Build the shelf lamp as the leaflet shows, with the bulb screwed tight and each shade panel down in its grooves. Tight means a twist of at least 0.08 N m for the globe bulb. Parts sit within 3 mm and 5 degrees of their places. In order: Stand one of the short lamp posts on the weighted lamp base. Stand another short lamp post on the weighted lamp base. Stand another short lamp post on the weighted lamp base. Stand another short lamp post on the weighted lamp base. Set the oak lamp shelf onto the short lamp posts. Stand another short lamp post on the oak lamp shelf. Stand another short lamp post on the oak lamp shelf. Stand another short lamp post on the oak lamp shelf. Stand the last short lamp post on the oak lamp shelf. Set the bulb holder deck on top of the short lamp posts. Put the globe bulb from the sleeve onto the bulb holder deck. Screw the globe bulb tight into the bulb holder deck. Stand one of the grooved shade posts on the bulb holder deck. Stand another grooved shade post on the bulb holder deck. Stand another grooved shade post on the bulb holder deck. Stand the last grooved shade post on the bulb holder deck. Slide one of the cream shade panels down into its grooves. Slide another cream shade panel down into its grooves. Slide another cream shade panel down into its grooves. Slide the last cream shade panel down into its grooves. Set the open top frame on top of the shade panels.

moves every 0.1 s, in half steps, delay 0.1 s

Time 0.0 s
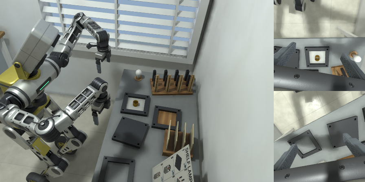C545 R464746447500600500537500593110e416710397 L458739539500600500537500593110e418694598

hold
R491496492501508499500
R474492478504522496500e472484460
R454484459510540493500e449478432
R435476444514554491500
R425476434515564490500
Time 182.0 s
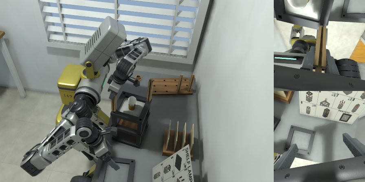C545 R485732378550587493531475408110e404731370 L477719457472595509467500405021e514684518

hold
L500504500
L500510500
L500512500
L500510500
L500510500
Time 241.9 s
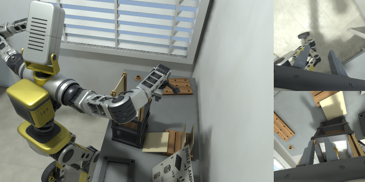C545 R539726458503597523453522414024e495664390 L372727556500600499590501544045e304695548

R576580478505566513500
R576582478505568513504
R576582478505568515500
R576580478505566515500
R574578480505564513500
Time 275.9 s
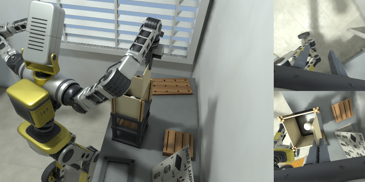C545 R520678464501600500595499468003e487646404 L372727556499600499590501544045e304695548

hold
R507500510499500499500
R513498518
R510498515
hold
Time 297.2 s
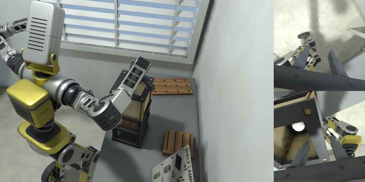C545 R496710450473596511467502406050e480661379 L372727556499600499590501544045e304695548

R493452502500500500513
R463452509e493496499
R430464516500500500515e494506492
R411470518e487498493
R406470518500500500515e494496497
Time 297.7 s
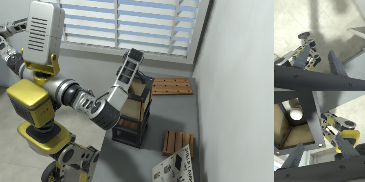C545 R486700452474596511467502406078e478660379 L372727556499600499590501544045e304695548

R404470520e506498503
R409472521501500501507e506494508
R427478516e506492511
R448484511e509494511
R472490506e507498507
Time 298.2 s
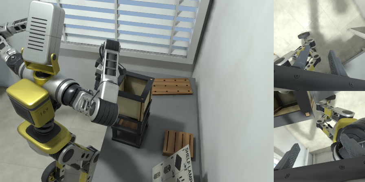C545 R463693457475596512467503406100e478657380 L372727556499600499590501544045e304695548

Re504500504
hold
hold
hold
hold
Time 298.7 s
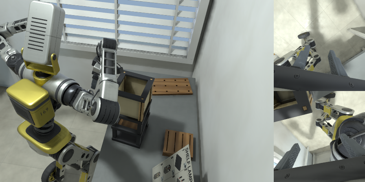C545 R462692457474596512467503406100e479657381 L372727556499600499590501544045e304695548

hold
hold
hold
hold
hold
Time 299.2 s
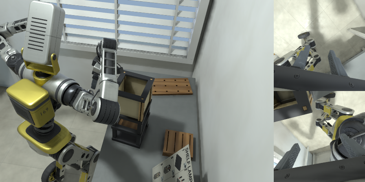C545 R462692457474596512467503406100e479657381 L372727556499600499590501544045e304695548

done
